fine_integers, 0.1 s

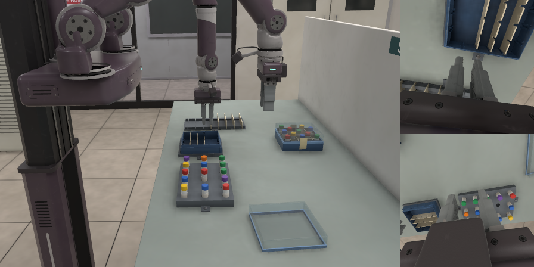R 525 -89 228, 0 0 -100, 0 -100 0, 36. L 364 218 79, 0 -1 -100, -100 0 0, 16. Base. Camera 330 -1056 510, 0 94 -35, 100 -1 -1
52467,-8934,22772,-31404,-2,-17,3562,36377,21765,7856,22136,-22184,56,1604,0,0,0

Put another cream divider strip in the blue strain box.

52501,-8839,22763,-31418,0,-6,3562,36854,26418,7688,22182,-22214,-46,1604,-3,7,1
